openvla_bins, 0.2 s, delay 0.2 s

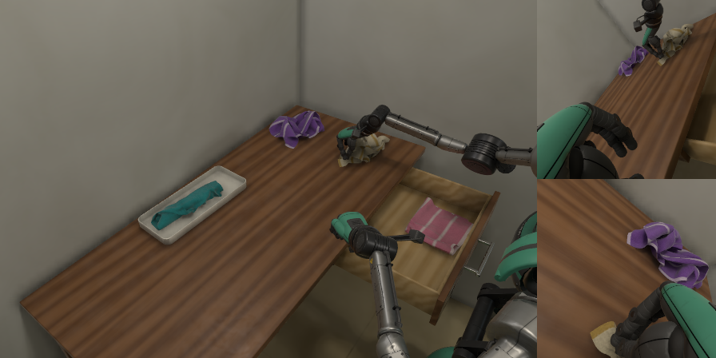R 280 -84 1527, 5 79 62, -72 -40 56, 0, tips 13 42 125, 22 45 124, 6 51 125, -10 43 56, -22 42 51. L 203 154 1050, -3 56 83, 17 82 -54, 26, tips 15 -26 125, 24 -67 125, 6 -67 125, -10 -40 66, -21 -39 60. Base. Camera 1708, -4 -78 -62

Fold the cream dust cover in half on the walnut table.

127 125 124 128 128 128 0 128 128 128 128 128 128 128 128 128 128 128 128 128 128 128 128 128 128 128 128 128 68 128 128 128 128 128 128 128 128 128 128 128 128 128 128 128 128 128 128
